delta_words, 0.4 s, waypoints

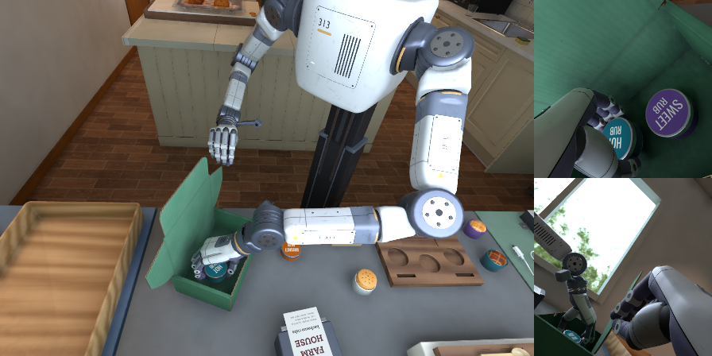R -66 526 590, 3 47 -88, 2 -88 -47, 0, tips 14 39 123, 21 48 125, 4 50 125, -12 51 122, -28 53 109. L -71 666 331, -8 98 -20, 98 3 -22, 47, tips 14 -17 124, 22 -78 125, 4 -80 125, -12 -74 121, -28 -75 109. Base. Camera 696, 6 70 71, 100 -8 0

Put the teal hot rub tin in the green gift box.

R right 0 tipaway 0 open 1t501504499i501502500m500500500r500500500l500500500 L down 8 tipaway 0 close 15t502484498i499510498m500506499r500500500l500500500 B500500500
